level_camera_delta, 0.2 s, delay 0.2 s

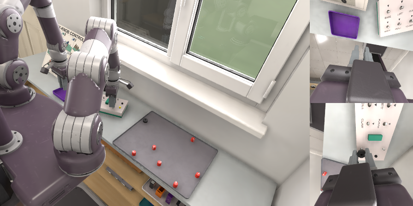R -126 687 811, 0 100 0, 2 0 100, 24. L -375 646 855, 0 100 0, 79 0 -61, 18. Base. Camera 1507, 8 63 77, 99 -13 0

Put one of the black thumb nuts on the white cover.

R500513500500500500476 L500500500500500500501 B500500500
